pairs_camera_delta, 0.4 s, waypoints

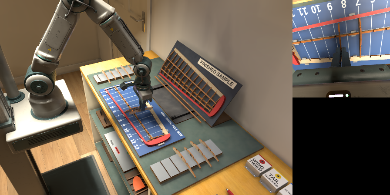R -19 49 1103, -2 78 62, -41 -58 71, 3. Base. Camera 801, 2 -79 -62

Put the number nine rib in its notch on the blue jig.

position x=+8 y=+23 z=+5 rotation rx=-0.1 ry=-2.0 rz=-2.3 grip=-3 | base forward=+0 left=+0 turn_left=+0.0
